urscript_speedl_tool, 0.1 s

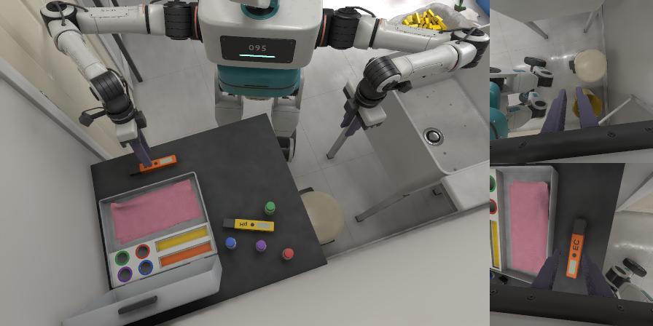R -311 847 353, 8 96 -28, -27 29 92, 44. L 292 827 430, 0 100 0, 31 0 -95, 20. Base. Camera 921, -2 93 36, 100 2 0

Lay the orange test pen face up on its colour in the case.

speedl(in_tool([0.004, 0.015, 0.097, 0.00, 0.00, 0.00]), a=5) # right
rq_move(168) # right
speedl(in_tool([0.000, 0.000, 0.000, 0.00, 0.00, 0.00]), a=5) # left
rq_move(215) # left
set_base([0.000, 0.000, 0.00])
